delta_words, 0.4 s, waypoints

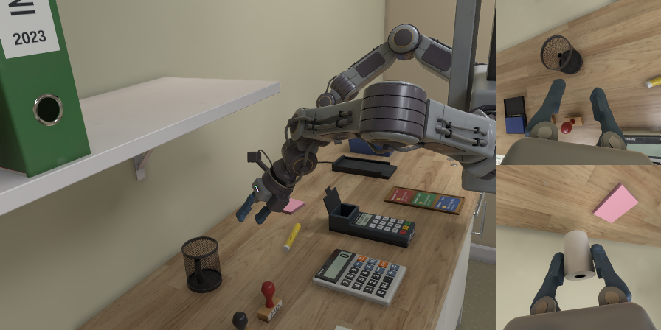R 124 470 1272, -55 83 -9, 12 -3 -99, 34. L -28 437 818, -59 79 18, 75 45 49, 36. Base. Camera 603, -3 36 93, 100 8 0

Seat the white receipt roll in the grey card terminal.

R right 44 up 33 near 65 tipnear 4 ccw 13 tipleft 13 close 6 L right 87 up 21 away 70 tipnear 15 cw 51 tipright 10 open 36 B500500500
